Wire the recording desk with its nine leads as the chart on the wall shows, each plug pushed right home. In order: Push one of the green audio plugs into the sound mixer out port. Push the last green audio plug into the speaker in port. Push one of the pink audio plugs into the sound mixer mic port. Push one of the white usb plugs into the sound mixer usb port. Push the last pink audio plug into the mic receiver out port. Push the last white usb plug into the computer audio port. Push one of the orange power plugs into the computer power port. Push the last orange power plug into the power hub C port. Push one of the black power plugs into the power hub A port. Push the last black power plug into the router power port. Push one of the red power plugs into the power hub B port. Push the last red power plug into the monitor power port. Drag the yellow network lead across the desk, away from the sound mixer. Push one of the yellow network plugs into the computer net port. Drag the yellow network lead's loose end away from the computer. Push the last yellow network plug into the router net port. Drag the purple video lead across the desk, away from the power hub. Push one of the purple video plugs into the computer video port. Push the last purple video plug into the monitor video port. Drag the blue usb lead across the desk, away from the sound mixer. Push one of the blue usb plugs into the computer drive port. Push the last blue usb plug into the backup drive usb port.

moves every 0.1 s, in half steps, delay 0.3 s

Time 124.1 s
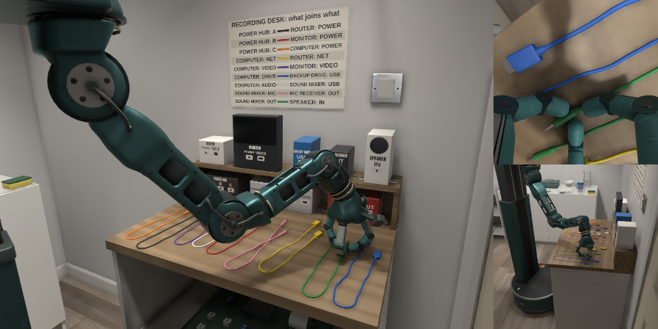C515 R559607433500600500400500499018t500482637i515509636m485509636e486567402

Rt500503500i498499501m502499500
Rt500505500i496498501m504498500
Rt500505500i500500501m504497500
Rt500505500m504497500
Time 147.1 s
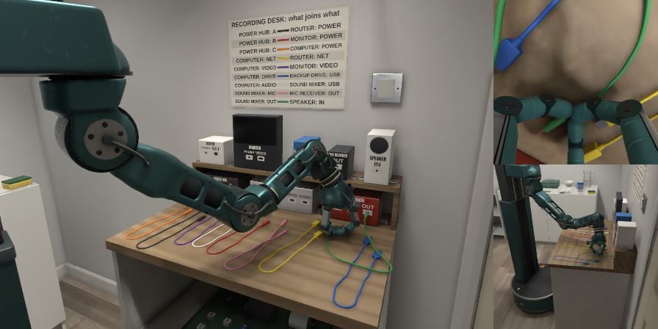C515 R558606454499600500403500525003t500487636i503502636m489506636e493571420

Rt500503498i496498497m505497497
Rt500506496i493496494m509495494
Rt500508494i491495492m511494492
R500502500509500493500t500507496i492495494m509495494
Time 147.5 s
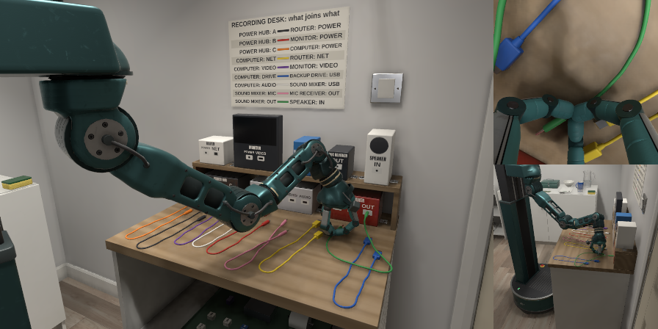C515 R558606454500600500403500525001t500489637i503502637m489506637e493571420

R500504500520500482500
R499504497528500472500t500507495m509495493
R498504499529500471500i491495493m510494493
R498504499522500478500t500507495
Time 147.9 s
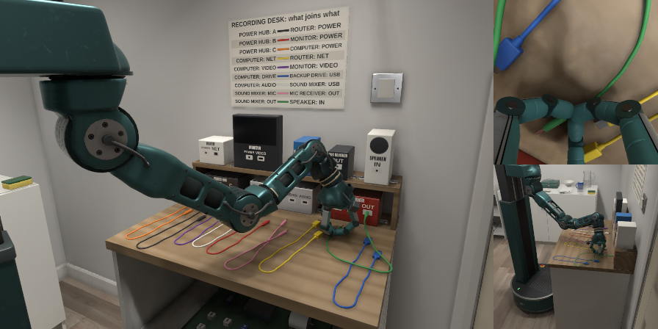C515 R558606455501600501403501525000t500489637i502501636m490506637e492572420

R500502500
R502494501504500498500
R502484501
R502468501
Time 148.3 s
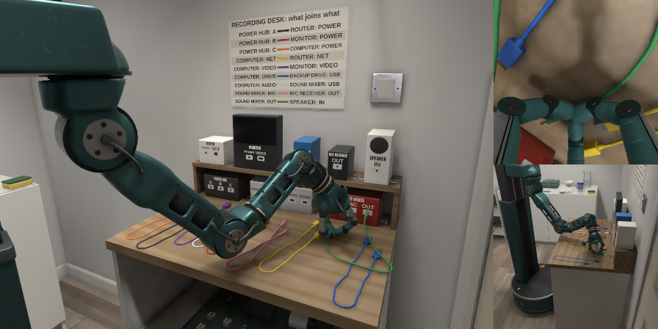C515 R558606455519596519405513527000t500490636i502501636m491505637e484583412

R500454500
R500458500
hold
Rt500504497i495497495m507496495
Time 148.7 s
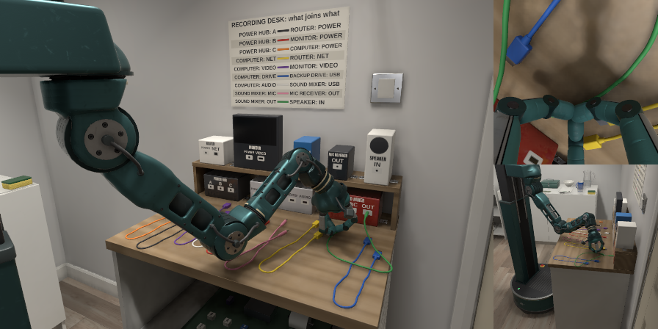C515 R558601455520596521405514527000t500490636i502501636m491505637e485582413

Rt500501499i500500498m503499498
hold
R499494506495500504500t500500499i501500499m501499498
R497486512488500512500t500496499i506503500m497502499
